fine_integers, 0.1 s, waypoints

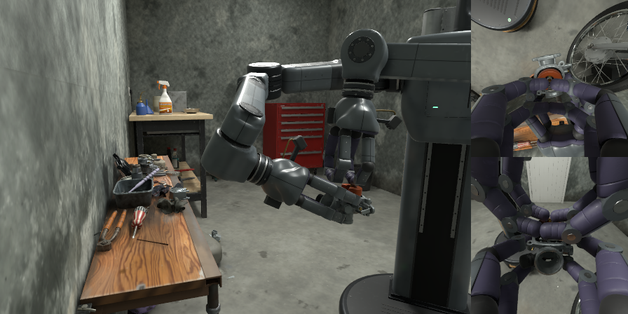R 527 -234 120, -55 71 -43, 77 64 8, 53, tips 22 -36 175, 22 36 175, -22 11 174, -22 -16 174. L 518 -234 162, 8 -9 -99, 90 43 4, 1, tips 22 9 156, 22 -10 157, -22 -8 155, -22 7 155. Camera 1171 -130 337, -86 -47 -18, -48 88 0
52716,-23431,12010,-8338,-19030,-6258,5265,2249,-3624,17545,2211,3562,17463,-2211,1103,17421,-2211,-1642,17354,51809,-23403,16236,16183,25522,-446,57,2193,940,15616,2211,-1037,15685,-2211,-752,15497,-2211,700,15493

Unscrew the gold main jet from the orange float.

52659,-23405,12108,-8389,-19085,-6189,3788,2137,-1153,16757,2811,366,16364,-1711,-190,16819,-2111,-936,17150,52585,-22828,16208,10119,28544,-822,0,2194,-112,14914,2211,708,14585,-2211,648,14643,-2211,-649,14640
